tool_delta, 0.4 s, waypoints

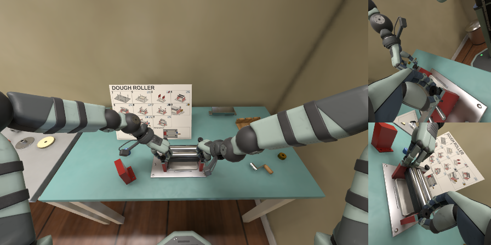R 79 503 288, 0 100 -1, -51 1 86, 17, tips 13 24 104, 21 54 106, 5 54 106, -8 35 48. L -89 503 288, 0 100 1, -99 0 17, 16, tips 13 -25 104, 21 -54 106, 5 -53 105, -8 -35 48. Base. Camera 1481, 0 72 70, 100 0 0

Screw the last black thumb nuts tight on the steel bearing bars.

R501499500500500586485t503515495i497489496m499491496r500501499 L499499500501499586485t500481493i498512496m500510496r500499499 B500500500
